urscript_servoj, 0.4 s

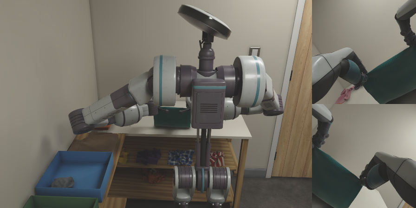R joints 60 34 -94 125 -29 -90 89, 575 23 989, 67 0 -74, 74 7 67, 0, tips 23 46 154, 30 62 155, 8 60 154. L joints 16 61 -42 131 -30 -53 81, 572 242 990, 66 0 -75, -75 8 -66, 0, tips 20 -46 154, 27 -67 155, 6 -64 155. Torso joints 561. Base. Camera -1253 175 1815, 91 4 -41, 4 -100 0
servoj([1.0507, 0.5906, -1.6326, 2.1821, -0.5108, -1.5675, 1.5469]) # right
rq_move(255) # right
set_thumb([0.023, 0.046, 0.154]) # right
set_index([0.030, 0.062, 0.155]) # right
set_middle([0.008, 0.060, 0.154]) # right
servoj([0.2723, 1.0648, -0.7250, 2.2939, -0.5237, -0.9183, 1.4183]) # left
rq_move(255) # left
set_thumb([0.020, -0.046, 0.154]) # left
set_index([0.027, -0.067, 0.155]) # left
set_middle([0.006, -0.064, 0.155]) # left
set_torso([0.561])
set_base([0.000, 0.000, 0.0000])

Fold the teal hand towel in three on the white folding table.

servoj([0.9607, 0.5812, -1.7238, 2.2030, -0.6855, -1.6457, 1.5817]) # right
set_thumb([0.026, 0.080, 0.139]) # right
set_index([0.028, 0.039, 0.144]) # right
set_middle([0.007, 0.050, 0.148]) # right
servoj([0.0879, 1.0836, -0.7241, 2.3167, -0.7926, -0.9278, 1.5799]) # left
set_thumb([0.025, -0.082, 0.139]) # left
set_index([0.029, -0.043, 0.144]) # left
set_middle([0.007, -0.052, 0.148]) # left
set_base([0.000, 0.000, 0.0001])
